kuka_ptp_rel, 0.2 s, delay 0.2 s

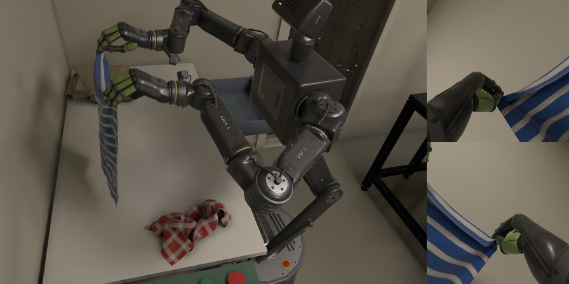R joints 111 50 -98 119 6 -66 84, 602 -162 1286, 88 -6 -47, 47 14 87, 0, tips 15 57 117, 22 59 126, 5 58 126, -13 50 122, -28 52 109. L joints 85 37 -67 115 1 -70 70, 608 99 1290, 88 -6 -46, -46 7 -88, 0, tips 18 -56 118, 23 -61 127, 4 -51 124, -13 -49 122, -28 -51 109. Torso joints 448. Base. Camera 620 805 1759, -28 -69 -66, -94 32 6

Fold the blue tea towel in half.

R: PTP_REL {A1 -0.13, A2 -0.11, A3 -0.06, A4 -0.36, A5 -0.08, A6 0.26, A7 0.06}
L: PTP_REL {A1 -0.06, A2 -0.12, A3 -0.06, A4 -0.38, A5 -0.05, A6 0.27, A7 0.02}
SET_base({forward -42.5, left -37.1, turn_left -0.69})
